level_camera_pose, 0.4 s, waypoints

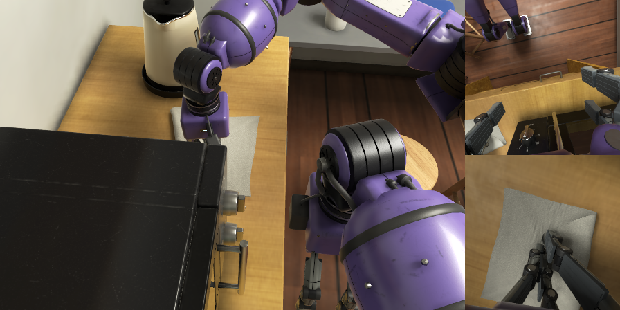R -35 736 602, 8 100 0, -100 8 -1, 0. L 138 589 284, 0 100 0, -10 0 -100, 128. Camera 756, 1 77 64, 100 -1 0
R491684400508600500400508499000 L534647321500600500490500400128

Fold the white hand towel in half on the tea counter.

R491683400509600500400509500004
